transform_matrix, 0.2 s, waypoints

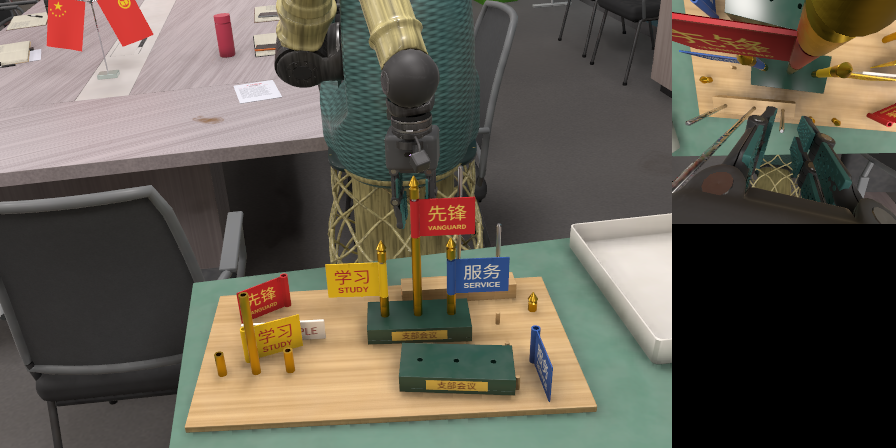R 680 16 194, -1 0 -100, -16 -99 0, 30. Base. Camera 1744 -5 765, -87 -9 -48, -6 99 -8
matrix: 0.987 -0.159 -0.006 0.680 -0.159 -0.987 0.004 0.016 -0.006 -0.003 -1.000 0.194; gripper: 0.030
base: 0.000 0.000 0.000

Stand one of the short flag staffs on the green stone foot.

matrix: 0.987 -0.159 -0.005 0.680 -0.159 -0.987 0.004 0.016 -0.006 -0.003 -1.000 0.191
